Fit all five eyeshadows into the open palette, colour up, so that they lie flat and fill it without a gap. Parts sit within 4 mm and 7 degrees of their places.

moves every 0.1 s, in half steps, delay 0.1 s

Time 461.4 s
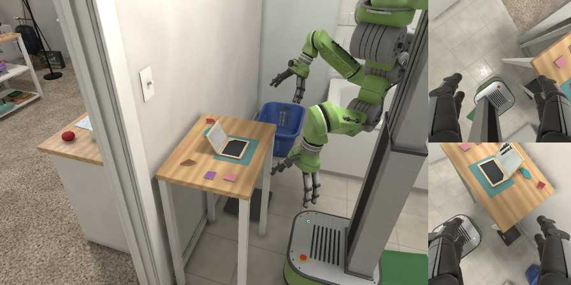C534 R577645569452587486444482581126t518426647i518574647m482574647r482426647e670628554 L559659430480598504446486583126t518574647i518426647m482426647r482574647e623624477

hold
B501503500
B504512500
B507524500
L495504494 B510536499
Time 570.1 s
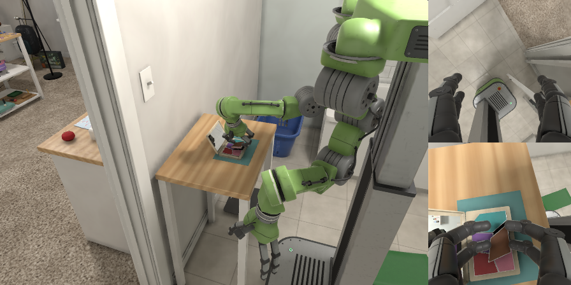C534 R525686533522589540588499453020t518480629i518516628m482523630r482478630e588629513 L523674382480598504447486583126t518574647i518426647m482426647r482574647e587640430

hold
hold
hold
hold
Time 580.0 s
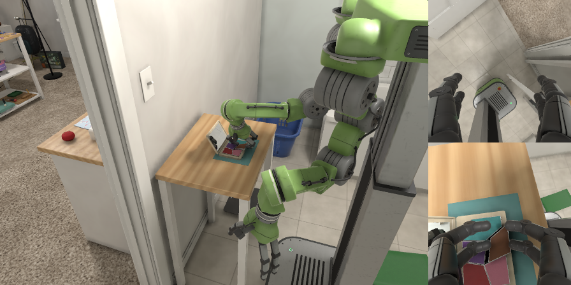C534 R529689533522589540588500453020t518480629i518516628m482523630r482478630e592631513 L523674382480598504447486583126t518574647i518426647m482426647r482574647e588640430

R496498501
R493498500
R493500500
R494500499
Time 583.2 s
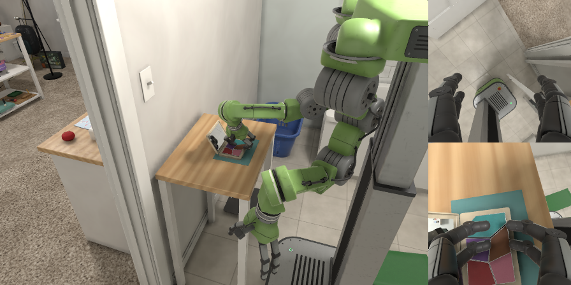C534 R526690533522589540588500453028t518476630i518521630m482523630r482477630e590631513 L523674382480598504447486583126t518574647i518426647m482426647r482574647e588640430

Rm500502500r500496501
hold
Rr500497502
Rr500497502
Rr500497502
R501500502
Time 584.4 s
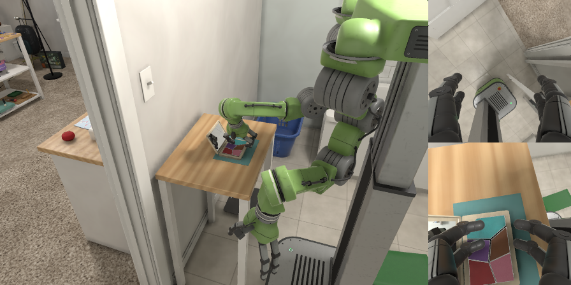C534 R528686535521589541589500454055t518465635i518536637m482536637r482460637e592630513 L523674382480598504447486583126t518574647i518426647m482426647r482574647e587640430

R542446546509482498500t500490511i500507509m500508509r500495509e549508506
R550442558513476498500i500504504m500505504r500497505
R559442566516470495500t500498501i500503502m500503502
R559442571518468494500t500499500
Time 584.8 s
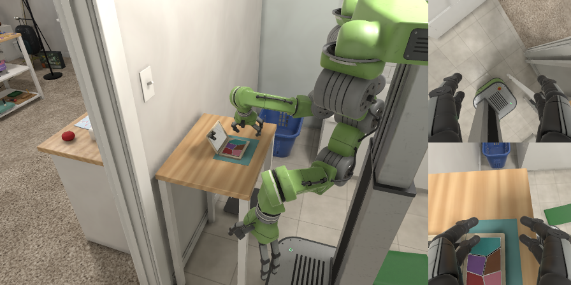C534 R536675545515586549594502467073t518455647i518544646m482545646r482455646e601632514 L523674382480598504447486583126t518574647i518426647m482426647r482574647e587640429

R557454567518472494500
R552462561517476493500
R544474550515482494500
R533486538511486494500
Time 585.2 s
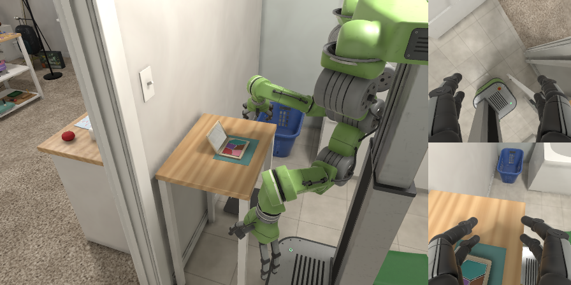C534 R547666559507579561599501486075t518454647i518546647m482546647r482454646e615635514 L523674382480598504447486583126t518574647i518426647m482426647r482574647e587640429

R522494526508492497500
R515500517
hold
R502500503
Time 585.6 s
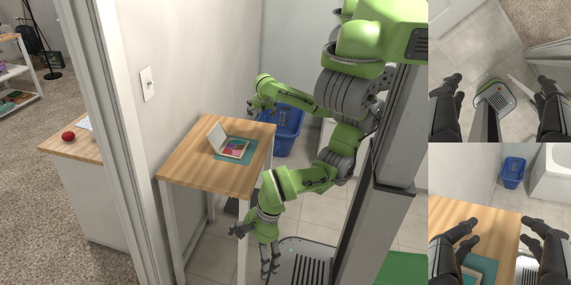C534 R551665564506577564600500491075t518454647i518546647m482546647r482454646e621636513 L523674382480598504447486583126t518574647i518426647m482426647r482574647e587640429

hold
hold
hold
hold
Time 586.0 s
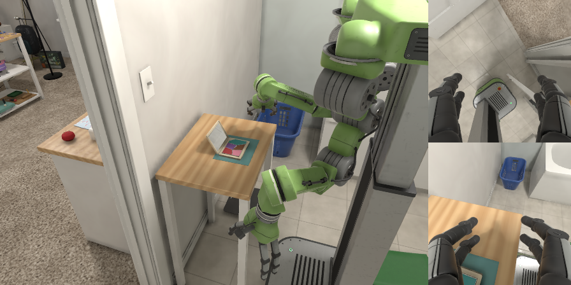C534 R551665564506576564600500491075t518454647i518546647m482546647r482454646e621636513 L523674382480598504447486583126t518574647i518426647m482426647r482574647e587640429

hold
hold
hold
hold
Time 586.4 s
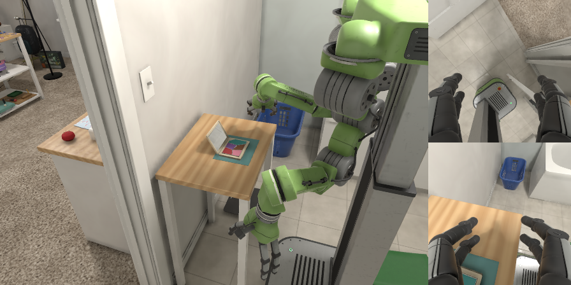C534 R551665564506576564600500491075t518454647i518546647m482546647r482454646e621636513 L523674382480598504447486583126t518574647i518426647m482426647r482574647e587640429

done
